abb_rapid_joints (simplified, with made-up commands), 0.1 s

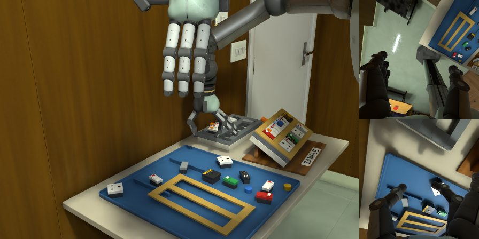R joints 90 50 -117 90 -63 0 -58, 526 -348 98, -1 0 -100, -99 -14 1, 54, tips 0 -37 145, 23 102 129, 0 35 146, -23 103 129. L joints -26 137 50 124 -74 40 -110, 418 246 457, 0 0 -100, 0 -100 0, 126, tips 0 76 145, 23 -74 147, 0 -74 147, -23 -74 147. Torso joints 890. Base. Camera 279 813 598, 27 -90 -35, -96 -28 -2
T_ROB_R: MoveAbsJ [89.8,50.1,-117.1,90.4,-63.1,-0.3,-57.8], v10, fine, tool0;
T_ROB_R: g_MoveTo 54.5;
T_ROB_R: Set_thumb [0.0,-37.0,145.0];
T_ROB_R: Set_index [23.0,102.4,128.9];
T_ROB_R: Set_middle [0.0,35.2,146.5];
T_ROB_R: Set_ring [-23.0,102.8,129.1];
T_ROB_L: MoveAbsJ [-25.7,136.5,49.6,124.1,-74.1,40.4,-109.9], v10, fine, tool0;
T_ROB_L: g_MoveTo 126.1;
T_ROB_L: Set_thumb [0.0,75.7,144.9];
T_ROB_L: Set_index [23.0,-74.1,146.5];
T_ROB_L: Set_middle [0.0,-74.1,146.5];
T_ROB_L: Set_ring [-23.0,-74.1,146.5];
Set_torso [890.0];
Set_base [0.0,0.0,0.0];

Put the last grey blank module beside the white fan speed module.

T_ROB_R: MoveAbsJ [90.5,46.1,-118.6,89.5,-62.0,0.2,-72.1], v200, fine, tool0;
T_ROB_R: g_MoveTo 55.2;
T_ROB_R: Set_thumb [0.0,-37.9,145.2];
T_ROB_R: Set_index [23.0,102.5,128.8];
T_ROB_R: Set_middle [0.0,36.0,146.6];
T_ROB_R: Set_ring [-23.0,102.6,129.3];
T_ROB_L: MoveAbsJ [-25.7,136.5,49.6,124.1,-74.1,40.3,-109.9], v10, fine, tool0;
